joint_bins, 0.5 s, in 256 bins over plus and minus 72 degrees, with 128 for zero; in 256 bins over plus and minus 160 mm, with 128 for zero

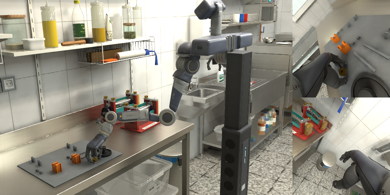R joints 99 52 -31 115 73 -115 -14, 282 -461 361, 0 0 -100, 100 1 0, 70, tips 15 4 124, 24 89 126, 6 89 125, -10 41 65, -22 39 59. L joints 66 30 -32 60 -12 -60 49, 400 629 25, -1 0 -100, -18 -98 0, 36, tips 15 -22 125, 24 -72 126, 6 -73 125, -10 -40 66, -21 -39 60. Torso joints 787. Base. Camera -821 1602 768, 63 -73 -26, -76 -65 -3

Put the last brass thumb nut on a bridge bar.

128 128 128 128 128 128 128 187 128 128 128 128 128 128 128 128 128 128 128 128 128 128 128 128 128 128 128 128 128 128 19 129 119 127 128 137 128 128 136 128 128 128 128 128 128 128 128 128 128 128
